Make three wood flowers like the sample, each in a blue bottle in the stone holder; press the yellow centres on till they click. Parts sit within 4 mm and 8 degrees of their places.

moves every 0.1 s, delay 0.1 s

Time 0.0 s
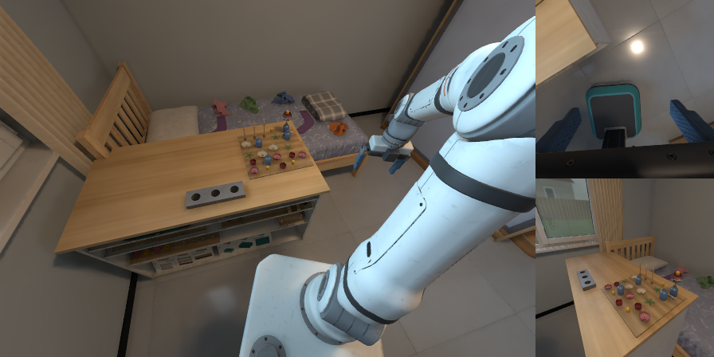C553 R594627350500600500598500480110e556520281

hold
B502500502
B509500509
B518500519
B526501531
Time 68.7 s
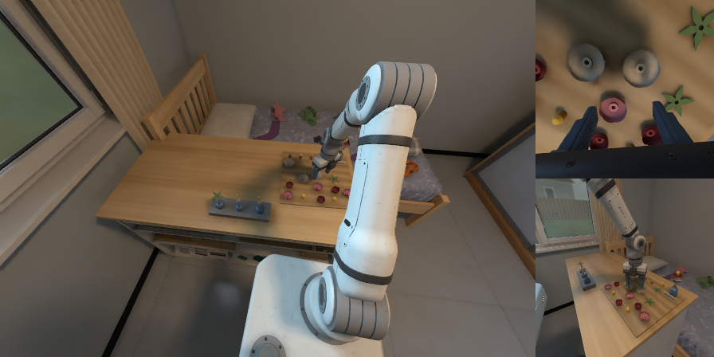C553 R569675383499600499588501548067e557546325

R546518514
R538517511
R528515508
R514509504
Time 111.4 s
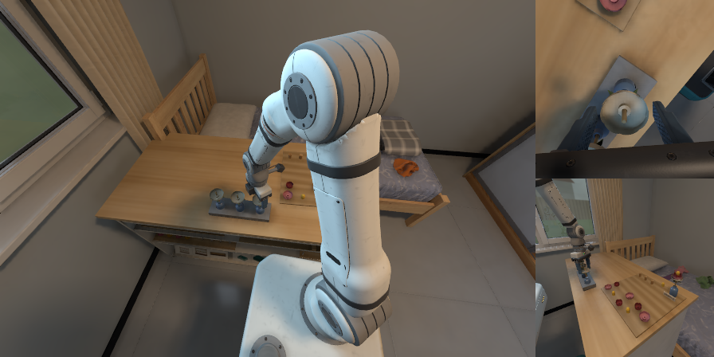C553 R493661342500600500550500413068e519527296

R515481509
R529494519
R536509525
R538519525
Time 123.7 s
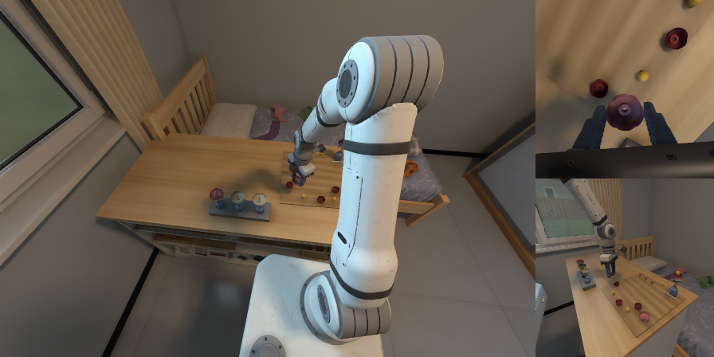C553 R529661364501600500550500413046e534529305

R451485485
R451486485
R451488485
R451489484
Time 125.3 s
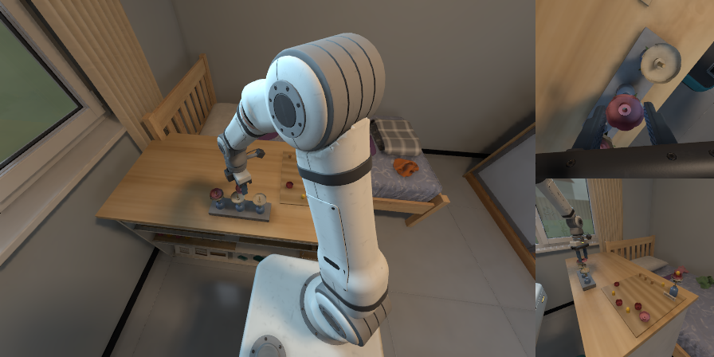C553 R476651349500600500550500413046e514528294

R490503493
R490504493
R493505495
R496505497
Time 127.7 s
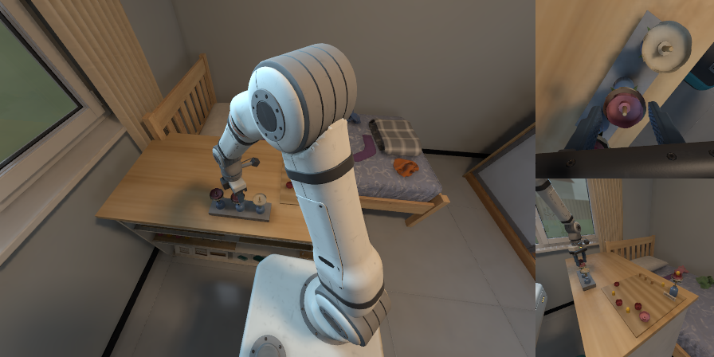C553 R472655346500600500550500413057e511529295

R540483506500501500500
R550492509
R552499509500501500500
R552504509
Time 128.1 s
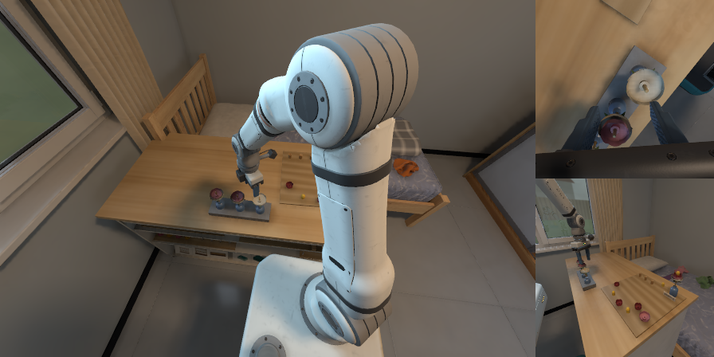C553 R491651349499600500549500413061e521525293

R553507509500501499500
R553508509500501499500
R552509509500501499500
R552510508
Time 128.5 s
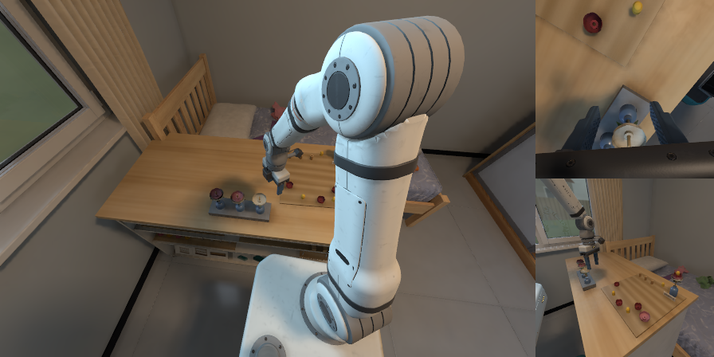C553 R513654352500600500547500412061e530524295

R552511509500501500500
R552512509
R551513509500501499500
R551514508500501499500
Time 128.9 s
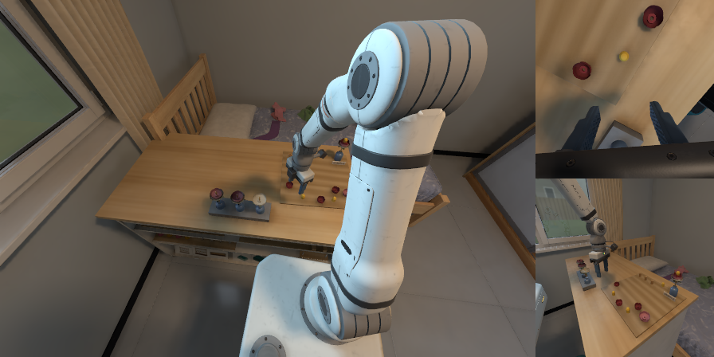C553 R535659355499600500546500411061e539526300

R551514509500501499500
R552515509500501499500
R551515509500501499500
R551516509501501499500
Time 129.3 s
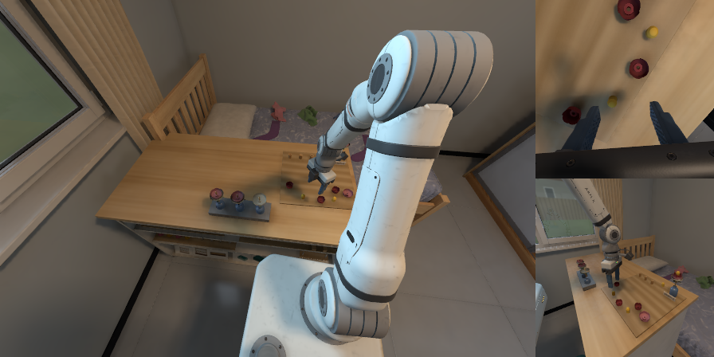C553 R557665359499600499545500411061e550530307

R551516508501501499500
R550517509500501499500
R550518509
R550519509500501500500
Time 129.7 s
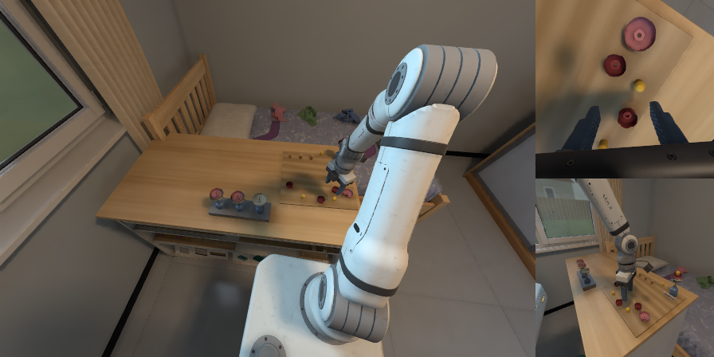C553 R578672362500600500544500410061e562537313

R547519508
R538519506500501499500
R528517504500501499500
R515510503
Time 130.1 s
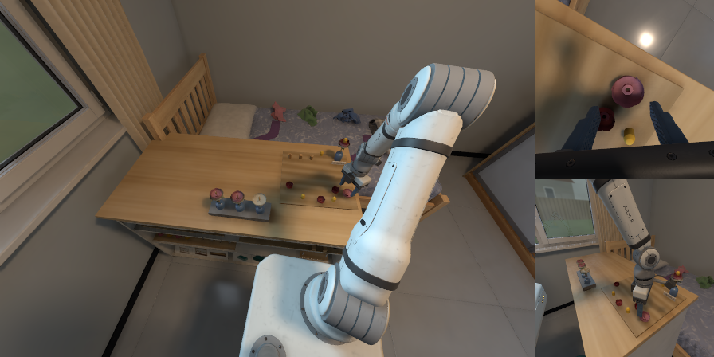C553 R595680364499600500542500409061e573544318

hold
hold
hold
R500509499
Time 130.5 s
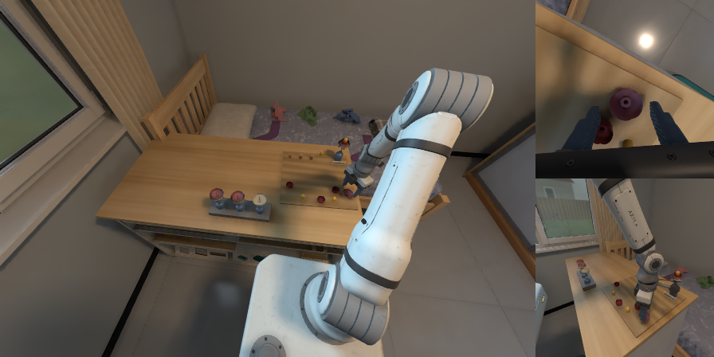C553 R596681365500600500542500409061e574545319

R500517499500500500460
R500515499500500500460
R500507500500501500460
R500502499500501500460
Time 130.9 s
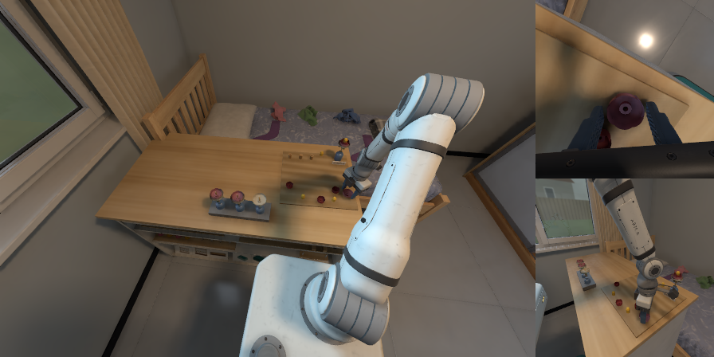C553 R596686364500600500542500409046e575548321

R500501500500500500460
R500501500500500500490
R500501500500500500490
R500501500500500500490
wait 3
R500488500
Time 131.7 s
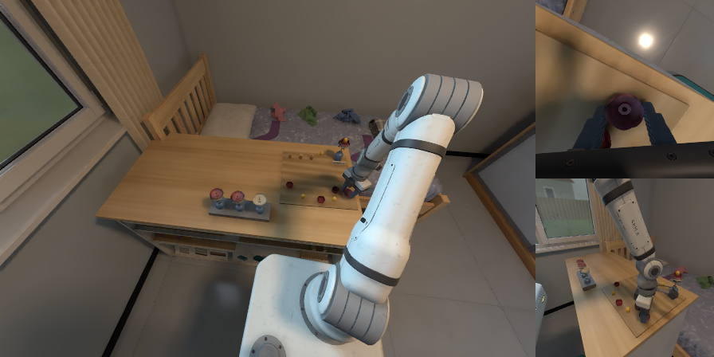C553 R596686364500600500542500409045e575548322

R497476499
R483469496
R468470493
R458474492
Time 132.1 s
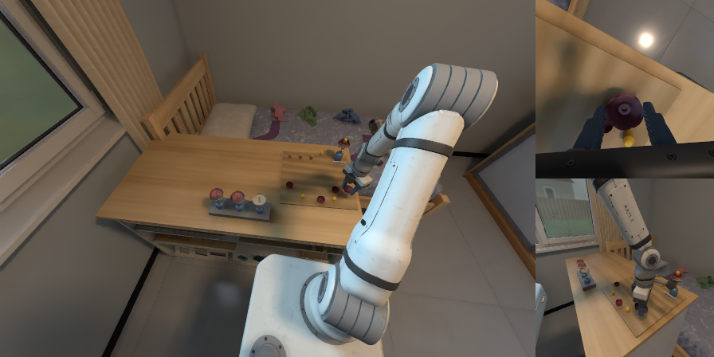C553 R589675363500600500541500409045e568540315

R454478490
R452480490
R452482490
R452483490
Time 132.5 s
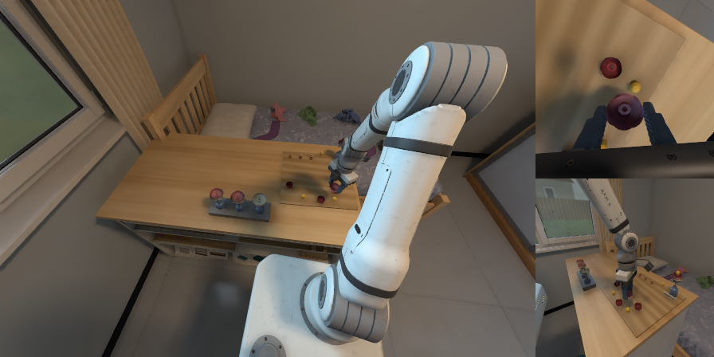C553 R569666359500600500541500409045e556532308

R451484490
R451485490
R451486490
R451486490
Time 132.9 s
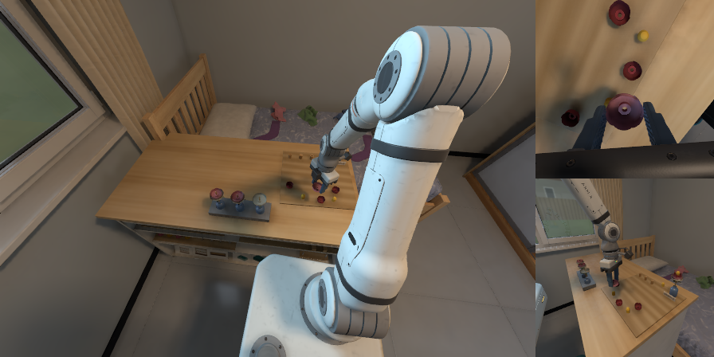C553 R549660355500600500541500409045e545526301

R450486490
R450487489
R450488489
R450488490
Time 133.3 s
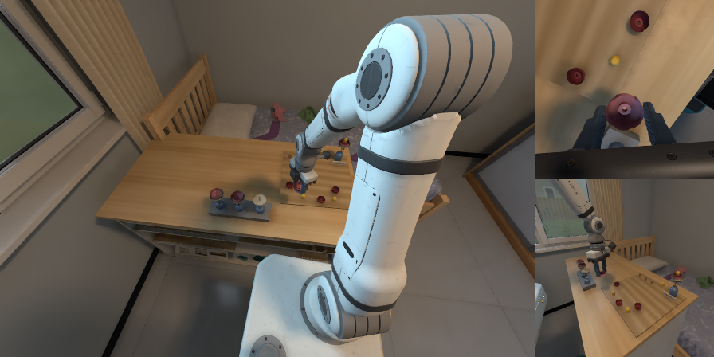C553 R530655351500600500541499409045e538524295

R449489490
R449490490
R451493490
R459497492
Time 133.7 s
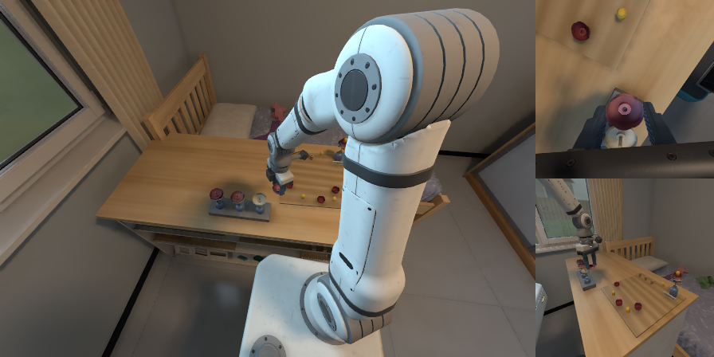C553 R506650347500600500542499409045e528522290

R469501494
R483502497
R494501499501500500500
hold
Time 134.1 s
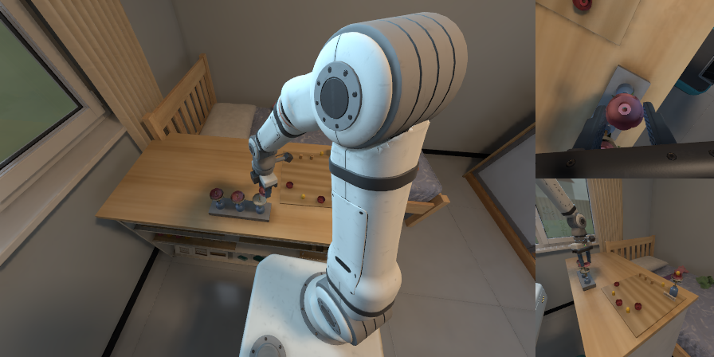C553 R498651345500600500542500409045e525523289

hold
R496501499
R492502497
R490504495
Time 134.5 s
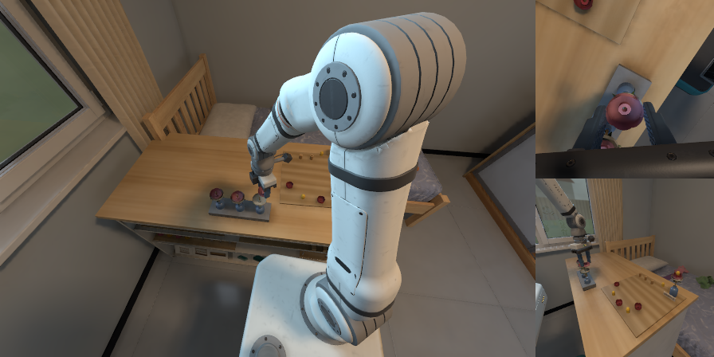C553 R496651345500600500542500409045e524523290

R490504494
R492505496
R495505498
R498505499
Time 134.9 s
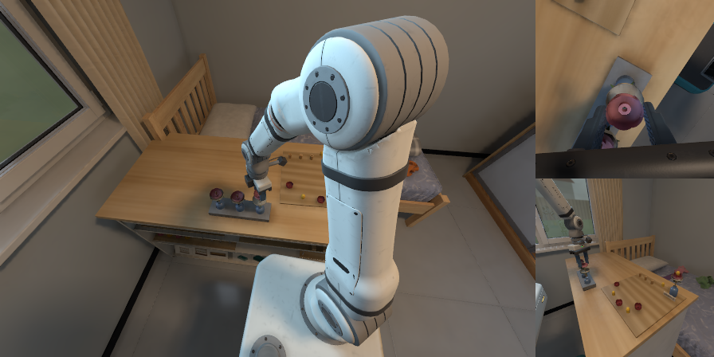C553 R493653343501600500542500409045e522524290

R500505499
R500505500
R500505500
R500503500
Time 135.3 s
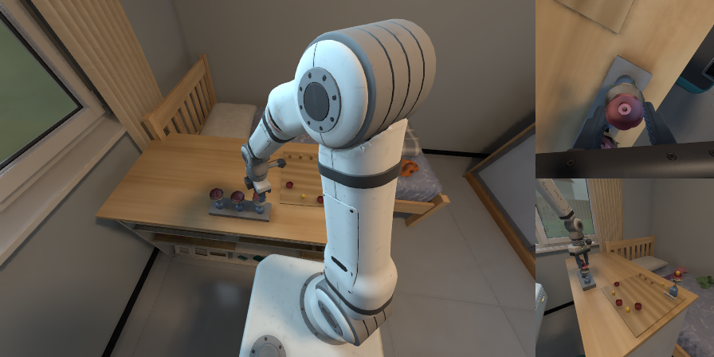C553 R493655343500600500542500409045e521525292

hold
hold
R500507500
R500514500500500500511
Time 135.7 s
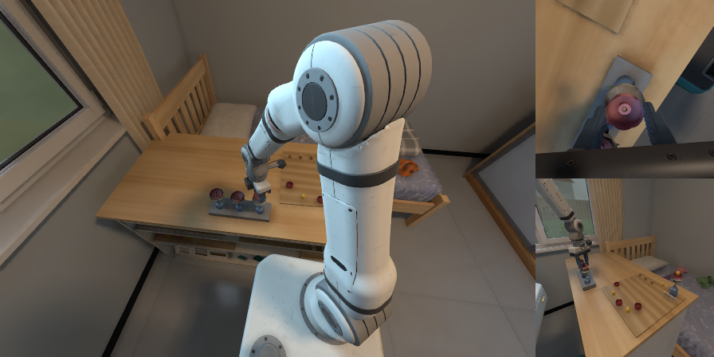C553 R493657343500600500542500409045e520525293

R500512500
hold
R500500500
hold
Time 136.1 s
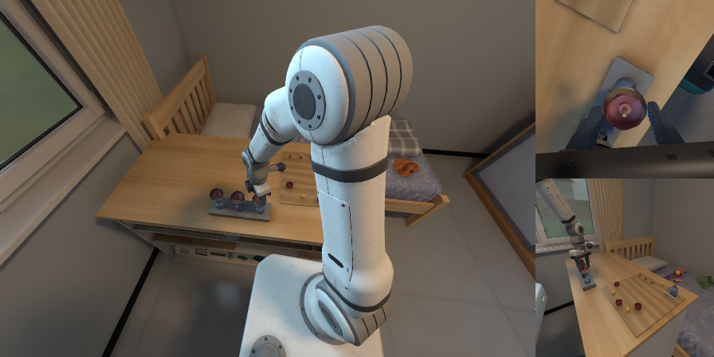C553 R493660343500600500541500409056e519526295

hold
hold
hold
R501488500
R503478503500500500494
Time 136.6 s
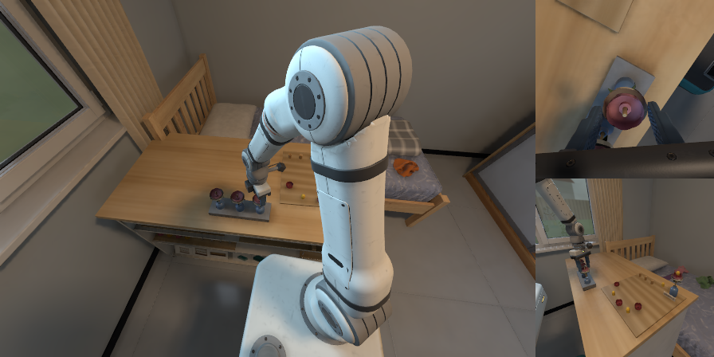C553 R493660343501600500542500409056e520526294

R514478513
R525488525
R532503532
R533515533
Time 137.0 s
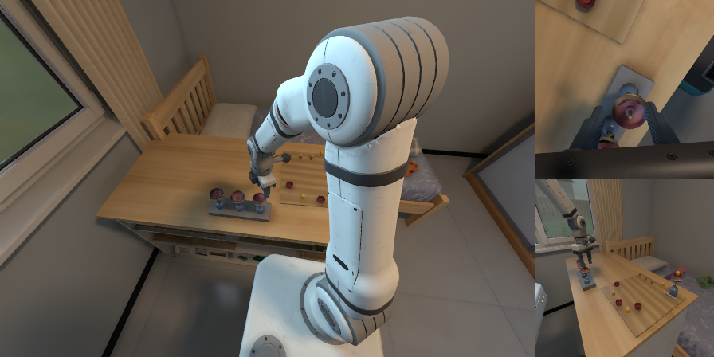C553 R500652350500600500542500409050e525525295

R532522532
R531526531500500500500
R530528530
R530530529
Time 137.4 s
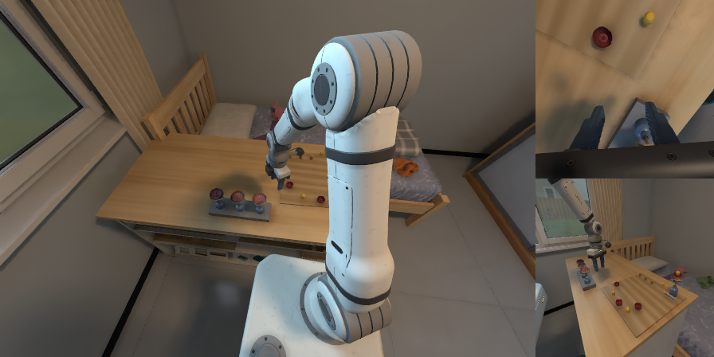C553 R514662363500600500542500409050e529532309

R528532528
R526533526
R520529520
R514523513
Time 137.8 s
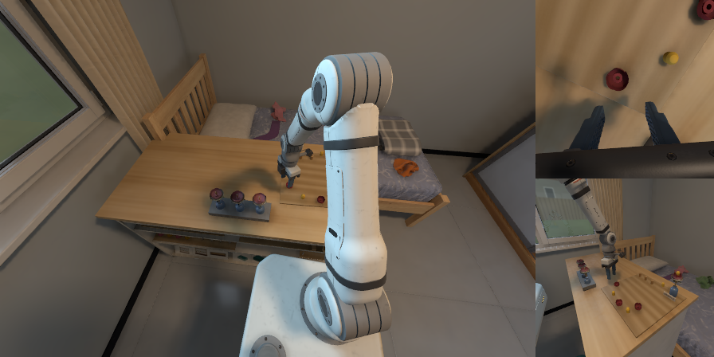C553 R526675374500600500542500409050e533542322

R507513507
hold
hold
hold
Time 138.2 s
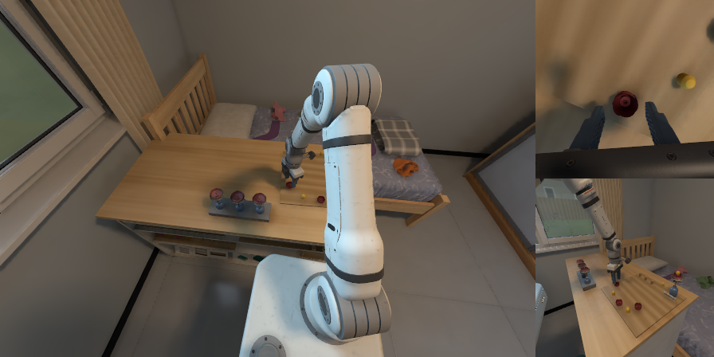C553 R528680377500600500542500409050e534545325

hold
R500509500
R500517500500500500460
R500516500500500500460
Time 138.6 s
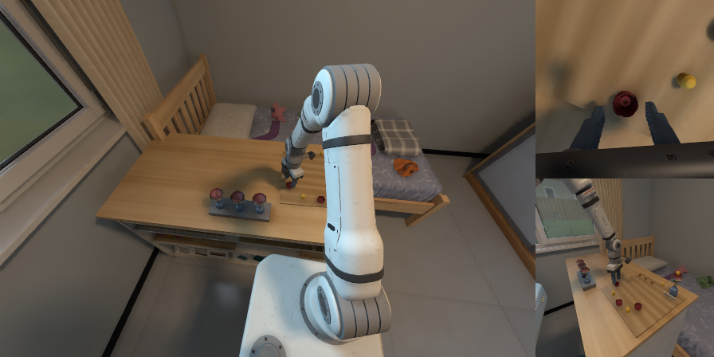C553 R528683377500600500542500409050e534547328

R500507500500500500460
R500501499500500500460
R500500500500500500465
hold
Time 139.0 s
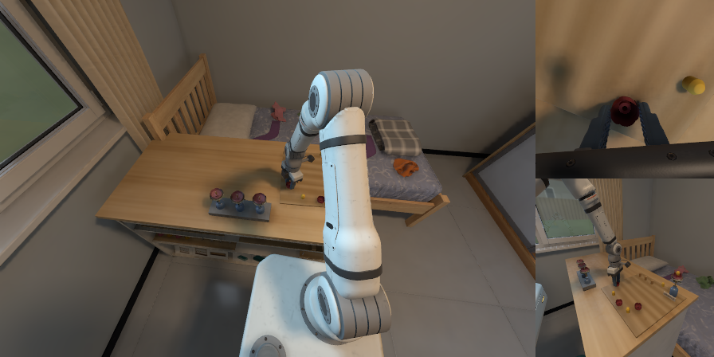C553 R528686377500600500542500409034e534548329

hold
hold
hold
R496488498
R490476496
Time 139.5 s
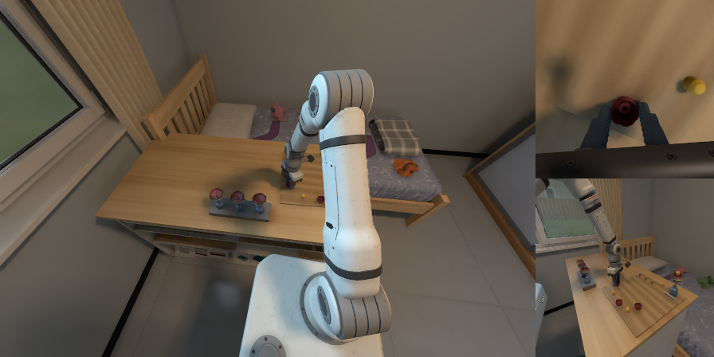C553 R528684377500600500541500409034e533547327

R478469491
R466468487
R459469486
R456471485
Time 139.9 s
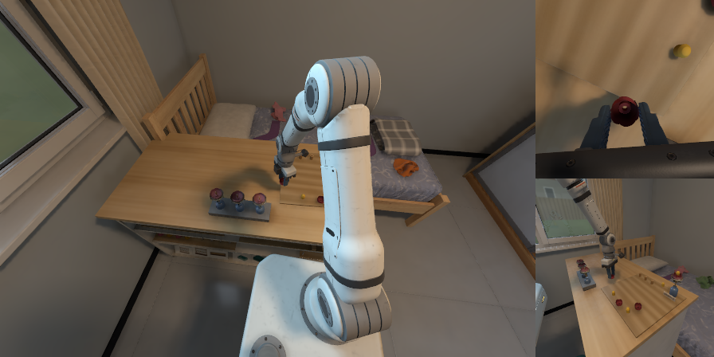C553 R515671373500600500542500409034e527539317

R456474484
R455475483
R454476483
R453477483
